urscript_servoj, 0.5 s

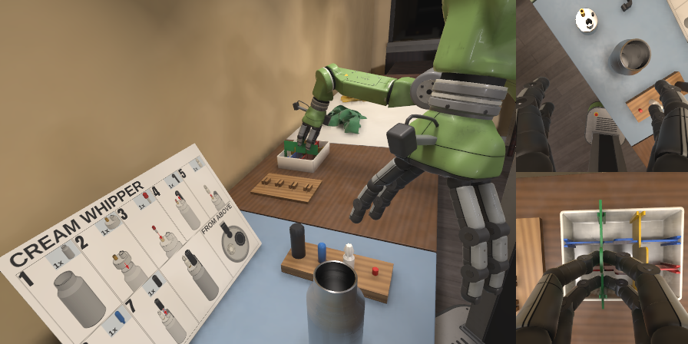R joints 62 -29 81 48 157 95 -131, 319 -600 81, 24 -26 -93, -77 -64 -2, 0, tips 18 -6 146, 18 6 146, -18 6 146, -18 -6 146. L joints -11 4 62 66 101 164 -151, 570 125 259, 26 3 -97, 10 -99 0, 126, tips 18 74 147, 18 -74 147, -18 -74 147, -18 74 147. Torso joints 797. Base. Camera 812 325 506, -27 -85 -45, -93 36 -11
servoj([1.0875, -0.5142, 1.4218, 0.8320, 2.7392, 1.6573, -2.2808]) # right
rq_move(255) # right
set_thumb([0.018, -0.006, 0.146]) # right
set_index([0.018, 0.006, 0.146]) # right
set_middle([-0.018, 0.006, 0.146]) # right
set_ring([-0.018, -0.006, 0.146]) # right
servoj([-0.1835, 0.0738, 1.0857, 1.1597, 1.7564, 2.8667, -2.6363]) # left
rq_move(0) # left
set_thumb([0.018, 0.074, 0.147]) # left
set_index([0.018, -0.074, 0.147]) # left
set_middle([-0.018, -0.074, 0.147]) # left
set_ring([-0.018, 0.074, 0.147]) # left
set_torso([0.797])
set_base([0.000, 0.000, 0.0000])

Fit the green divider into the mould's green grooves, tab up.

servoj([1.0850, -0.4848, 1.3822, 0.8120, 2.7521, 1.6228, -2.2666]) # right
set_thumb([0.018, 0.019, 0.131]) # right
set_index([0.018, -0.031, 0.119]) # right
set_middle([-0.018, -0.027, 0.122]) # right
set_ring([-0.018, 0.025, 0.126]) # right
servoj([-0.1860, 0.0833, 1.0767, 1.1565, 1.7572, 2.8639, -2.6322]) # left
set_base([0.000, 0.000, 0.0002])
